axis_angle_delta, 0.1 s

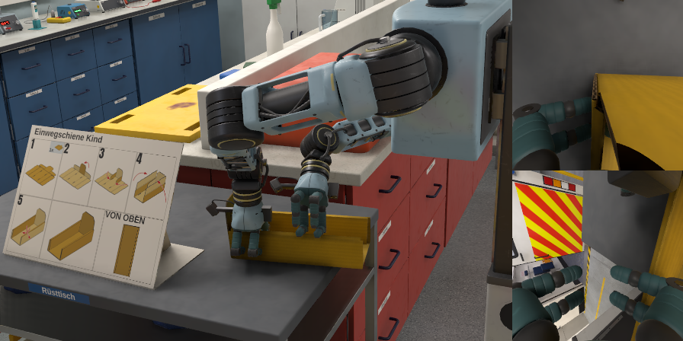R 305 37 92, -15 77 -62, 13 -61 -78, 30, tips 19 -25 109, 19 22 108, -19 22 108, -19 -25 109. L 446 5 4, 1 -3 -100, 21 -98 3, 9, tips 19 15 106, 19 -10 103, -19 -11 103, -19 14 106. Base. Camera -225 1252 723, 43 -83 -34, -89 -44 -5

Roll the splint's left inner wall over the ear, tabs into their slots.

right position: 0.0 0.0 -0.8; rotation: 0.78 0.61 0.10 0.7; gripper: 3.4; thumb: 0.0 -0.1 0.0; index: 0.0 0.3 0.2; middle: 0.0 0.2 0.2; ring: 0.0 -0.1 -0.1
left position: 0.0 -0.1 -0.2; rotation: -0.24 0.96 -0.15 0.2; gripper: 0.1; thumb: 0.0 -0.9 -0.9; index: 0.0 0.9 -0.5; middle: 0.0 1.1 -0.6; ring: 0.0 -1.4 -1.4
base: 0.0 0.0 0.0
